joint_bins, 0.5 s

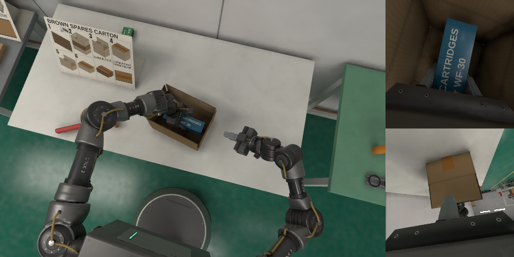R joints 53 36 -50 88 -62 7 46, 583 -122 186, 14 80 -58, -98 18 0, 0. L joints 86 13 -125 67 -34 23 -120, 607 81 68, -3 -42 -91, -100 7 0, 55. Torso joints 790. Base. Camera 337 -47 1271, 20 7 -98, 31 -95 0

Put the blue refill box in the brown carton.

128 128 128 127 128 128 127 0 119 124 125 115 132 131 124 183 128 128 128 128
